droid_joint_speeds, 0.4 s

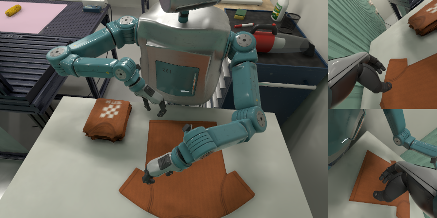R joints 89 44 -80 138 78 -61 12, 336 -48 136, 0 0 -100, 15 99 0, 37, tips 15 21 124, 21 73 125, 4 72 125. L joints 73 17 -46 81 64 -80 -14, 596 51 129, 0 1 -100, -51 86 1, 40, tips 15 -20 124, 21 -74 126, 4 -74 125. Torso joints 242. Base. Camera 814 117 751, -62 -16 -77, -27 96 1

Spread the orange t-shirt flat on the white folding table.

[-0.13, 0.01, -0.19, -0.11, 0.11, 0.17, -0.64, 0.62, 0.000, 0.000, 0.000, 0.000, 0.000, 0.000, 0.000, 0.000, 0.000, 0.09, -0.38, -0.09, -0.63, 0.08, 0.17, -0.50, 0.59, 0.000, 0.000, 0.000, 0.000, 0.000, 0.000, 0.000, 0.000, 0.000, -0.001, 0.000, 0.000, 0.000]
